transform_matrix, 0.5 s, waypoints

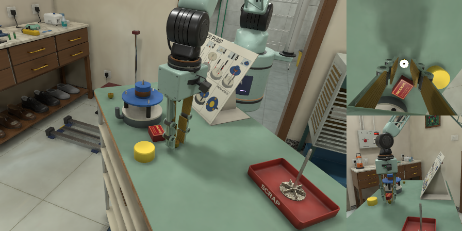R 879 -118 36, 0 0 -100, 92 -40 0, 37. Camera 1507 66 499, -82 -26 -50, -35 93 8
matrix: 0.403 0.915 0.000 0.879 0.915 -0.403 -0.004 -0.118 -0.003 0.002 -1.000 0.036; gripper: 0.037

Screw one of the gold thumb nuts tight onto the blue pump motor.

matrix: 0.403 0.915 0.003 0.880 0.915 -0.403 -0.004 -0.118 -0.002 0.005 -1.000 0.034; gripper: 0.000
